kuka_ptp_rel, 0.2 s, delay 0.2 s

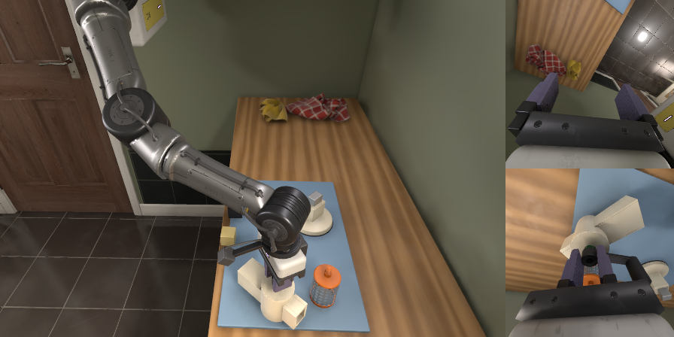R joints 32 55 -21 44 58 -79 -51, 456 -699 127, 0 0 -100, -41 91 0, 25. L joints 94 16 -66 92 -82 106 5, 496 1 560, -2 -16 -99, -96 -28 7, 94. Torso joints 545. Camera 412 -1063 679, -1 79 -61, 100 2 0

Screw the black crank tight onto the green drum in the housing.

R: PTP_REL {A1 -0.83, A2 -0.79, A3 2.94, A4 0.38, A5 -2.32, A6 -0.68, A7 24.37}
R: GRIP(0.0)
